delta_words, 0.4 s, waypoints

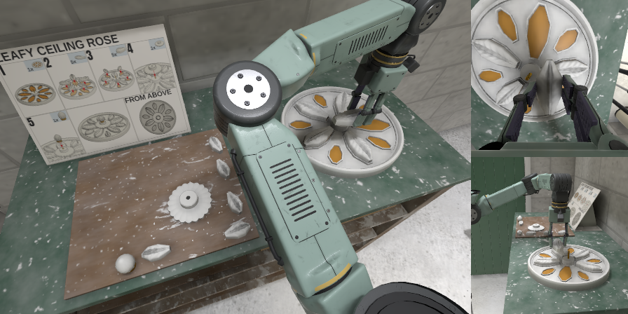R 310 435 462, -1 100 -1, 19 -1 -98, 45. Base. Camera 553, -2 80 59, 100 2 0

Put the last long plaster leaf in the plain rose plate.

R right 85 down 25 away 41 cw 11 close 9 B500500500
